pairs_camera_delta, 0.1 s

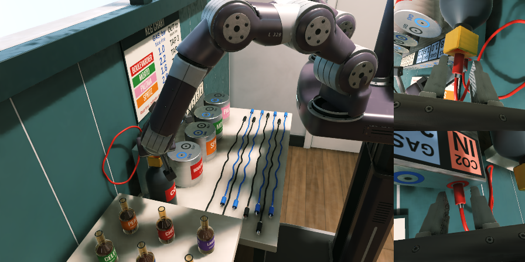R -171 17 949, -62 78 12, 44 47 -77, 34. L -125 55 840, -18 19 96, -96 20 -22, 34. Base. Camera 740, -7 -84 -54

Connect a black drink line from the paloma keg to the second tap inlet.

R: position x=+10 y=-9 z=+1 | L: position x=+2 y=+1 z=-10 | base forward=+0 left=+0 turn_left=+0.0
